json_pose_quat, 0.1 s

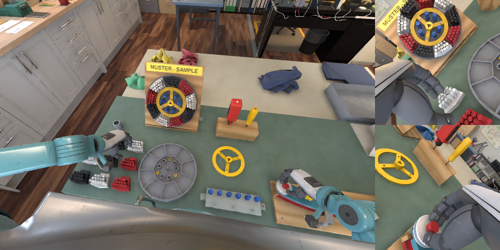R 288 -332 88, 3 1 -100, 97 24 3, 21, tips 16 30 124, 24 66 125, 7 67 125. L 331 294 128, 0 0 -100, -98 18 0, 38, tips 15 -20 124, 23 -73 125, 7 -73 125. Base. Camera 96 10 681, 57 8 -82, 14 -99 0
{"right": {"position": [0.288, -0.332, 0.088], "rotation": [0.011, 0.615, 0.788, 0.013], "gripper": 0.021, "thumb": [0.016, 0.030, 0.124], "index": [0.024, 0.066, 0.125], "middle": [0.007, 0.067, 0.125]}, "left": {"position": [0.331, 0.294, 0.128], "rotation": [0.002, -0.640, 0.768, 0.000], "gripper": 0.038, "thumb": [0.015, -0.020, 0.124], "index": [0.023, -0.073, 0.125], "middle": [0.007, -0.073, 0.125]}, "base": [0.000, 0.000, 0.000]}

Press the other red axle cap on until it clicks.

{"right": {"position": [0.289, -0.332, 0.093], "gripper": 0.023, "thumb": [0.016, 0.028, 0.124], "index": [0.023, 0.066, 0.125], "middle": [0.007, 0.066, 0.125]}}
